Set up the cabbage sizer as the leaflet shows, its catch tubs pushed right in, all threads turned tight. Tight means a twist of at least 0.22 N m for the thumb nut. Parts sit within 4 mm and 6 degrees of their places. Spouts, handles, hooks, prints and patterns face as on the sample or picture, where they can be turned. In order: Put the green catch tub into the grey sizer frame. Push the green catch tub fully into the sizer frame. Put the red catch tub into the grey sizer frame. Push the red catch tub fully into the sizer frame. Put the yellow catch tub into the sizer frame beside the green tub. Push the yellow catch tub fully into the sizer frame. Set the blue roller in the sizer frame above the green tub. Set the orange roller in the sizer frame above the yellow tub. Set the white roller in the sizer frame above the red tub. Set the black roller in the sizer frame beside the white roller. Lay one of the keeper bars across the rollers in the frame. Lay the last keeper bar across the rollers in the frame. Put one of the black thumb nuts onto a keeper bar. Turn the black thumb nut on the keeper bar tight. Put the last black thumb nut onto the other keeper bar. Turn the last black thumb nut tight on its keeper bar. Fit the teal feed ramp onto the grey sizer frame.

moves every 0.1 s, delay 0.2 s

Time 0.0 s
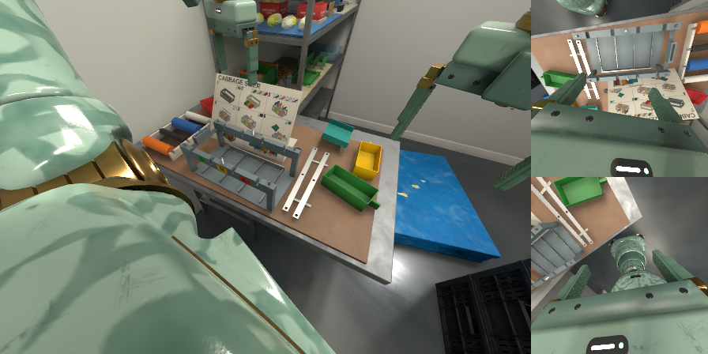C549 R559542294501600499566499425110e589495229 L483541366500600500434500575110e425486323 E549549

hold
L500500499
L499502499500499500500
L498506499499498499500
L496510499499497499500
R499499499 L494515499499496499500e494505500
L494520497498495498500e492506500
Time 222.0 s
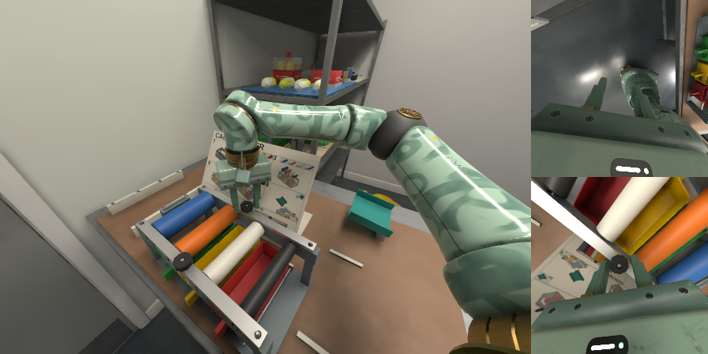C533 R489577332501600499415500447039e561527330 L392554259500600501590500543044e373524193 E472533

R500499500500445501500
R500499500500445501500
R501500499500445500500
R501500499500444501500
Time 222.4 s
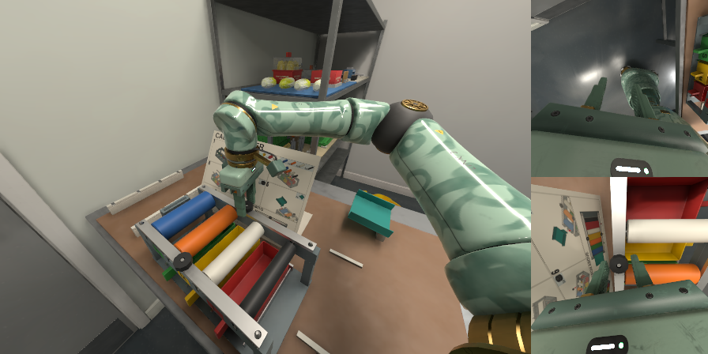C533 R489577332501600499492499400039e561524329 L392554259500600501590500543044e373524193 E472533

R501499499500445501500
R500499500500445501500
R500500500500445500500
R500499500500445500500
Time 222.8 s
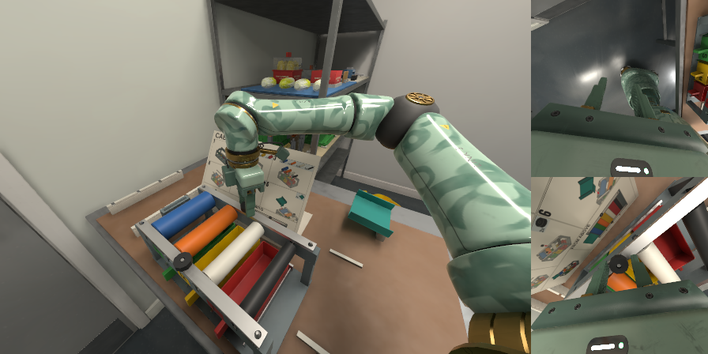C533 R489577332500600500560499420039e561521328 L392554259500600501590500543044e373524193 E472533

R500499499500444500500
R500499500500445501500
R501500500500445501500
R501499500500452500488
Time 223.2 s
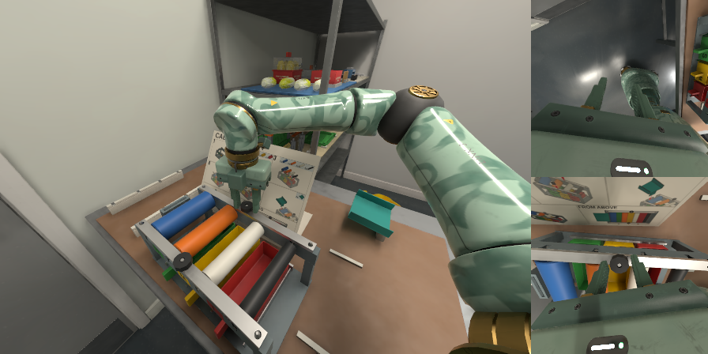C533 R489577332501600500599499490039e561519328 L392554259500600501590500543044e373524193 E472533

R500500499500490500500
R500500499500532500500
R500500499500552500500
R500500499500555499500
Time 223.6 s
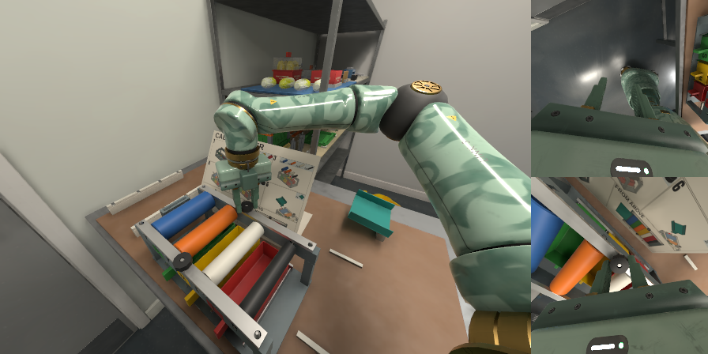C533 R489577332501600499597499526030e561518327 L392554259500600501590500543044e373524193 E472533

R500500499500556499497
R500500499500555499500
R500500499500555499500
R500500499500555500500
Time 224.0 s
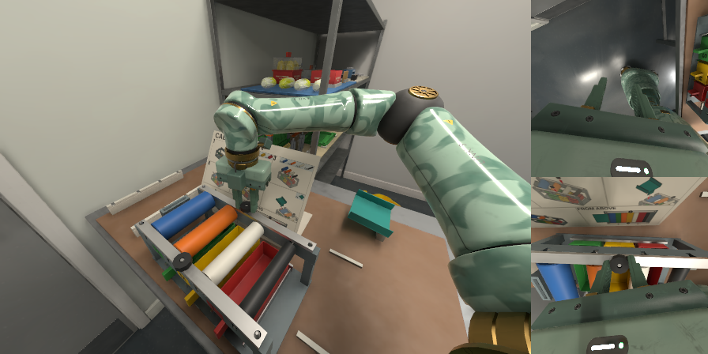C533 R489577332501600500585499447030e561520328 L392554259500600501590500543044e373524192 E472533

R500500499500555500500
R500500499499555499500
R500500499499555499500
R500500499500555500500
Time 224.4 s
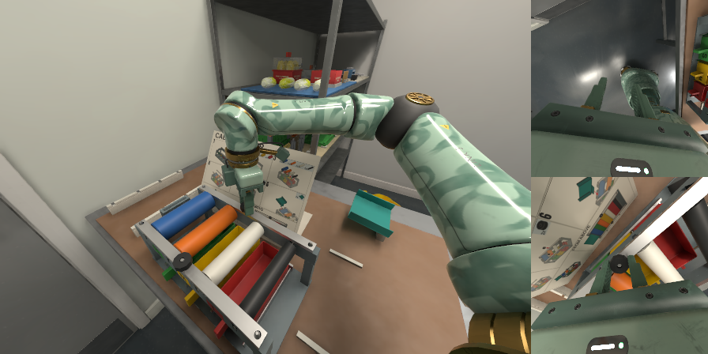C533 R489577332501600500520500402030e561523329 L392554259500600501590500543044e373524192 E472533

R500500499500556500500
R500500499500555500500
R500500499500555499500e497513503
R500500499500555499500
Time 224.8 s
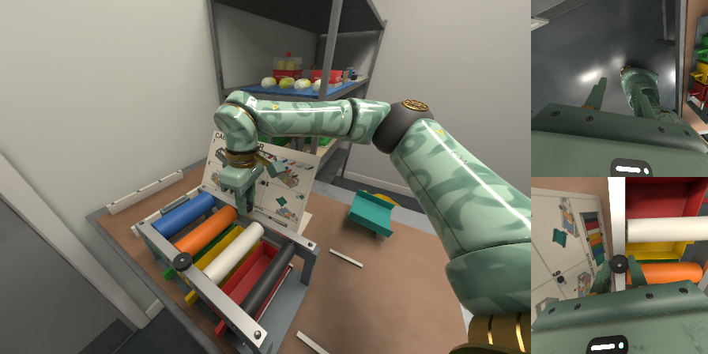C533 R489577332501600500441500419030e561526330 L392554259500600501590500543044e373524192 E472533

R500500499500556500500
R500500499500555500500
R500500499500555499500
R500500499500555499500
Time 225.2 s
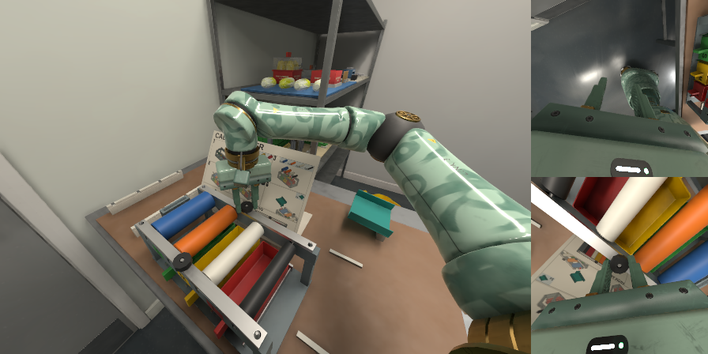C533 R489577332501600500400501498029e561531331 L392554259500600501590500543044e373524192 E472533

R500500499500555499500
R500500500500555500500
R500500500500555500500
R500500500499555499500
